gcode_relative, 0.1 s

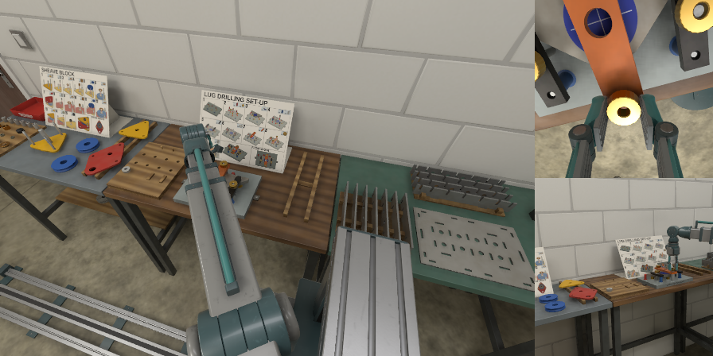R 372 -428 107, 1 0 -100, -97 25 -1, 30. Base. Camera -21 93 786, 20 -67 -72, -96 -29 0

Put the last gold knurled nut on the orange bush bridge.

G91 G1 X-0.6 Y-0.3 Z-0.3 A0.0 B0.0 C0.0 S21.5
